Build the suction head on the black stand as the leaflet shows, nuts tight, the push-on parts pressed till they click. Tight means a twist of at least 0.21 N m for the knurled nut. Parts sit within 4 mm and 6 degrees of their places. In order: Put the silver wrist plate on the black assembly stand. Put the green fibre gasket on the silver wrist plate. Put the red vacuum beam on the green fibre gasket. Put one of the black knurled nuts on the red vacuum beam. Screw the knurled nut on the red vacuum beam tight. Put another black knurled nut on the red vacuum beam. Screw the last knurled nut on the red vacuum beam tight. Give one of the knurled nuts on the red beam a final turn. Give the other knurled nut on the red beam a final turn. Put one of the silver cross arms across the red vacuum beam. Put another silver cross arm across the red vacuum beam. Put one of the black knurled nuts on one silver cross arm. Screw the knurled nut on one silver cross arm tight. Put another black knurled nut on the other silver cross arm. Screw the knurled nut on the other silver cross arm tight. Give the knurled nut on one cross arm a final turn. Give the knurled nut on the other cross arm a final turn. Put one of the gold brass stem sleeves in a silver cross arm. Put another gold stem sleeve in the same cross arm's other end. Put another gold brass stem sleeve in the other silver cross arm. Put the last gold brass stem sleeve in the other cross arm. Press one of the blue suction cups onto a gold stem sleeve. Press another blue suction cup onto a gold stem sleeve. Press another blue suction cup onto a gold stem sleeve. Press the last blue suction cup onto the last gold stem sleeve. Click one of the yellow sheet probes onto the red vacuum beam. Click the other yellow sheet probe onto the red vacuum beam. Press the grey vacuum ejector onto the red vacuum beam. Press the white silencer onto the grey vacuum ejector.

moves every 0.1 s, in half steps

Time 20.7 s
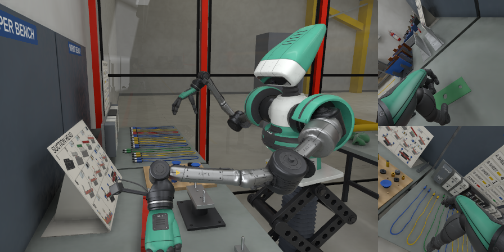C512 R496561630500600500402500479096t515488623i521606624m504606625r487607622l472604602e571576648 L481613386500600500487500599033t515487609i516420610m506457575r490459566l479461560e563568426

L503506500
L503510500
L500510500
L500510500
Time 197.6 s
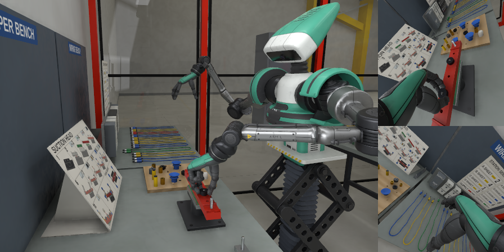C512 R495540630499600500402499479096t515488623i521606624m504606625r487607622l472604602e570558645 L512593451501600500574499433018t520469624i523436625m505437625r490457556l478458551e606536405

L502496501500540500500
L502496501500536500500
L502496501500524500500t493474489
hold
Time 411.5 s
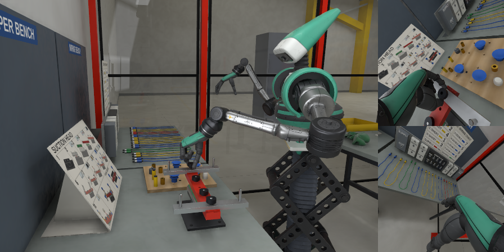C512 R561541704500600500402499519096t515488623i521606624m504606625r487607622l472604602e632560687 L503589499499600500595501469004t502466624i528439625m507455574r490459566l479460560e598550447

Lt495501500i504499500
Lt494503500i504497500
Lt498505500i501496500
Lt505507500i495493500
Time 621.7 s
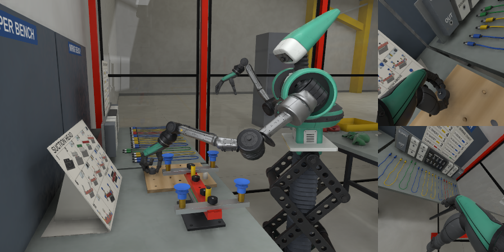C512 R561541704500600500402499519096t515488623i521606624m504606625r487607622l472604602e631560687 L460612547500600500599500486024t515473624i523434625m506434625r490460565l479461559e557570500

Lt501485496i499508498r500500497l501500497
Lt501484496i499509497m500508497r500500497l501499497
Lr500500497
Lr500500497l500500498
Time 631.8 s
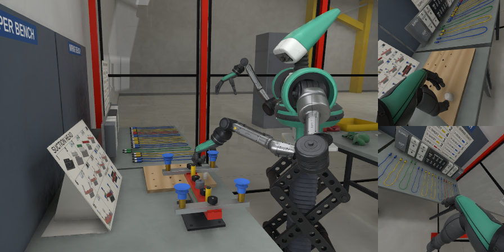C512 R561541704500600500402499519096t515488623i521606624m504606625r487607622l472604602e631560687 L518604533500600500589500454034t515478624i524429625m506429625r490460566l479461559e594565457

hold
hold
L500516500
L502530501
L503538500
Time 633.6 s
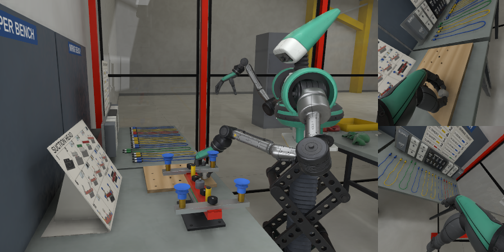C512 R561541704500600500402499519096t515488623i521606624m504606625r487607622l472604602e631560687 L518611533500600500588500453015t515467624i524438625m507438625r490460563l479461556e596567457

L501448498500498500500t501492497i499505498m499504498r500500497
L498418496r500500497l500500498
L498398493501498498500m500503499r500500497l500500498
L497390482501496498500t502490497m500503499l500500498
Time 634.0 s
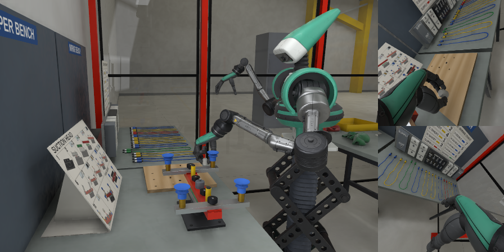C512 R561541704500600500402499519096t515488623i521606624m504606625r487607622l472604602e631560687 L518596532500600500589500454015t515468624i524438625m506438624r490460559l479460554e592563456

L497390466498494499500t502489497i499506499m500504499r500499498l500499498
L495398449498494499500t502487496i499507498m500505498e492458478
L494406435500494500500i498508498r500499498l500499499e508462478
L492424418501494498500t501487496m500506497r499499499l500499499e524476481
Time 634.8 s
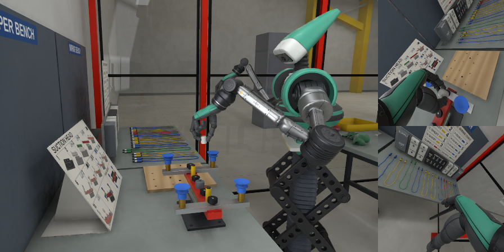C512 R561541704499600500402499519096t515488623i521606624m504606625r487607622l472604602e631560687 L514564498500600500593500463015t515468623i523438625m506438625r490458556l478459551e598557450

L486506385498494499500
L486522385498494499500
L486534388500492500500
L488552397500492500500
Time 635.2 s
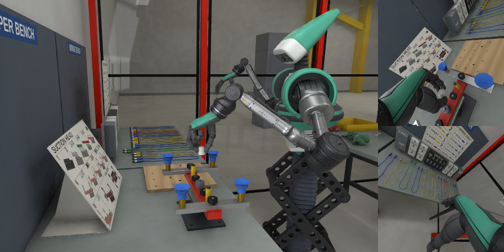C512 R561541704499600500402499519096t515488623i521606624m504606625r487607622l472604602e631560687 L511569475500600501595500468015t515468623i523438625m506438625r490458556l478459551e603563452

L491564413497494500500
L494564441497496500500
L495554468
L499534489
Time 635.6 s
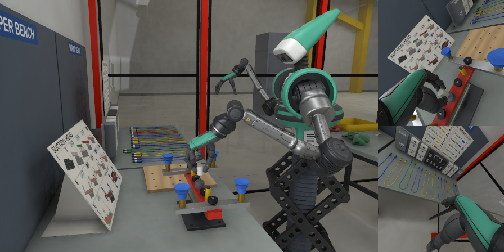C512 R561541704499600500402499519096t515488623i521606624m504606625r487607622l472604602e631560687 L509581465500600501595500470015t515468623i523438625m506438625r490458556l478459551e607567455

Lt501492498i500506498m500504498r499499500
hold
hold
Lt501491498
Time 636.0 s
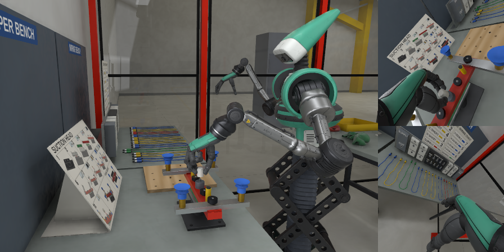C512 R561541704500600500402499519096t515488623i521606624m504606625r487607622l472604602e631560687 L509582464500600500595500470015t515469624i524439625m507439624r490457556l478459551e608568455

hold
hold
L501502498
L500506497500500503500
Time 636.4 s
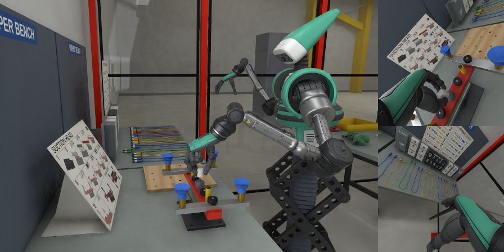C512 R561541704500600500402499519096t515488623i521606624m504606625r487607622l472604602e631560687 L509583464500600500595500470015t515469624i524439625m507439624r490457556l478459551e608568455

L500508497502500504500
L500506500
L500506500
L500506500
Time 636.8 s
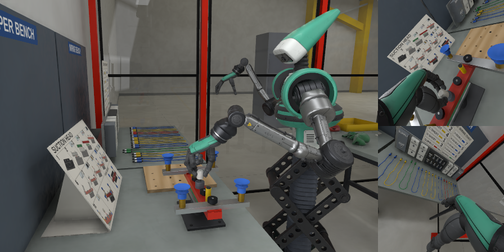C512 R561541704500600500402499519096t515488623i521606624m504606625r487607622l472604602e631560687 L509584464498600501595502470015t515469624i524439625m507439624r490457556l478459551e609569456

L500506500
L500504500
L500506500
L500506500
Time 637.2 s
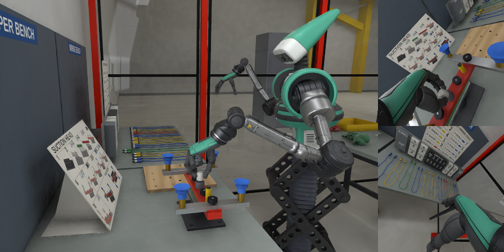C512 R561541704500600500402499519096t515488623i521606624m504606625r487607622l472604602e631560687 L509585464498600501595502470015t515469624i524439625m507439624r490457556l478459551e609570456

L500508500
L500508500
L500506500
L500508500
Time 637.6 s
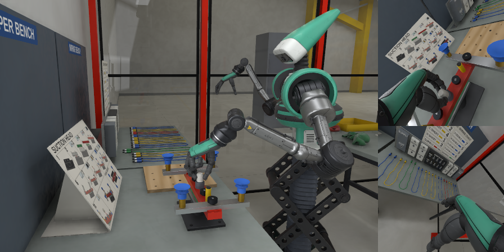C512 R561541704499600500402499519096t515488623i521606624m504606625r487607622l472604602e631560687 L509586464498600501595502470015t515469624i524439625m507439624r490457556l478459551e610570457

Lt502489497
Lt502487496i498506498
Lt502486496i498507498m499505499
hold
Lm500505498
L498500499
hold
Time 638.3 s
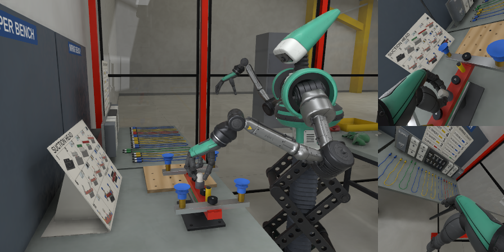C512 R561541704499600500402499519096t515488623i521606624m504606625r487607622l472604602e631560687 L509587464498600501595502470014t515468624i524438625m506439624r490457556l478459551e610570457

hold
hold
L500500500
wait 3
Lt501490497i499506498m500504499
Lt500497500i500502500m500501500
Lt500501500i500499500m500499500
Lt500501500i500498500m500499500
Lt500502500i500498500m500498500
Lt500502500i500498500m500497500
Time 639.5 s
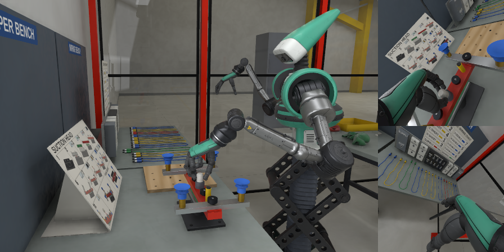C512 R561541704500600500402499519096t515488623i521606624m504606625r487607622l472604602e631560687 L509587464498600501595502470019t515470624i524436625m507437624r490457556l478459551e609570457

Lt500504500i500496500m500495500r500501502l500501501
Lt500504500i500496500l500501503
Lm500497501r500502506
Lr500501504l501501505
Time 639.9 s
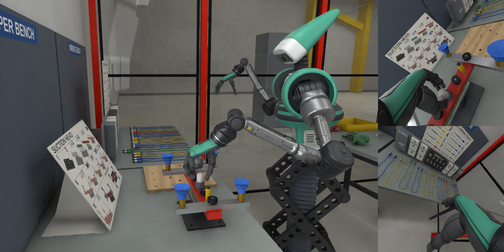C512 R561541704500600500402499519096t515488623i521606624m504606625r487607622l472604602e631560687 L509587464498600501595502470027t515474624i524432625m507432625r490459559l478460553e610570457

Li500499500
Lr500500502l500500503
Ll500500502
Lr500500502
Lr500500502l501500501
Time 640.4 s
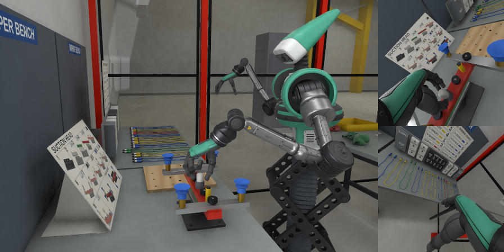C512 R561541704500600500402499519096t515488623i521606624m504606625r487607622l472604602e631560687 L509587464498600501595502470029t515475624i524431625m507431625r490459564l478461558e610570457

L500494500r500500502l501500501
L501478498
L502458491
L505440468
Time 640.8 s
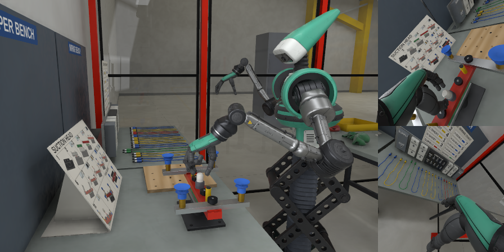C512 R561541704500600500402499519096t515488623i521606624m504606625r487607622l472604602e631560687 L509581463498600501595502470029t515475624i524431625m507431625r490459565l479461559e608569456

L509430442
L511430421
L511436411
L511442408
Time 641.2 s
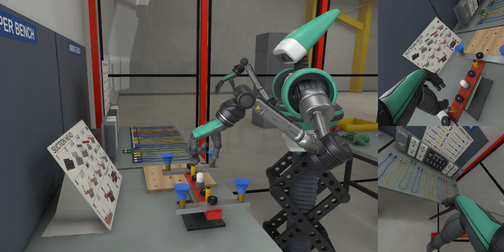C512 R561541704499600500402499519096t515488623i521606624m504606625r487607622l472604602e631560687 L511567446498600501595502470029t515475624i524431625m507431625r490459565l479461559e605562452

L511442408
L511446408
L511450414
L509462430
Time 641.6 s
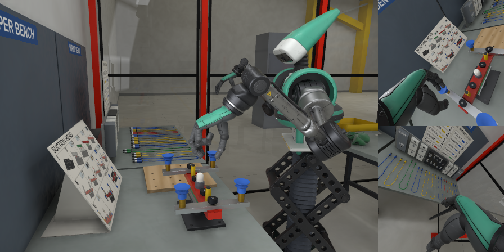C512 R561541704499600500402499519096t515488623i521606624m504606625r487607622l472604602e631560687 L513557429498600501595502470029t515475624i524431625m507431625r490459565l479461559e600553448

L507472451
L505486475
hold
L500500500
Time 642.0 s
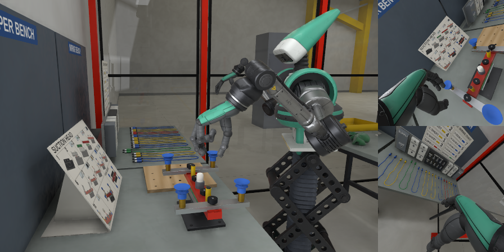C512 R561541704500600500402499519096t515488623i521606624m504606625r487607622l472604602e631560687 L514553422498600501595502470029t515475624i524431625m507431625r490459565l479461559e599548446

hold
hold
hold
hold
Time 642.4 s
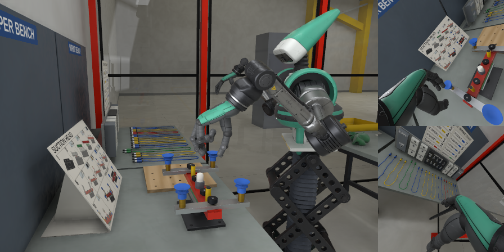C512 R561541704500600500402499519096t515488623i521606624m504606625r487607622l472604602e631560687 L514553422498600501595502470029t515475624i524431625m507431625r490459565l479461559e599548446

hold
hold
hold
hold
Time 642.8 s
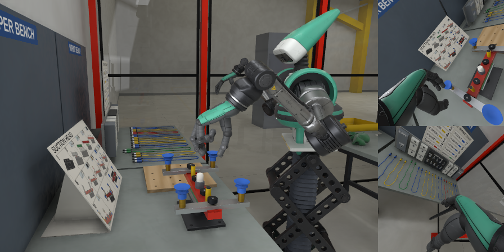C512 R561541704500600500402499519096t515488623i521606624m504606625r487607622l472604602e631560687 L514553422498600500595502470029t515475624i524431625m507431625r490459565l479461559e599548446

done
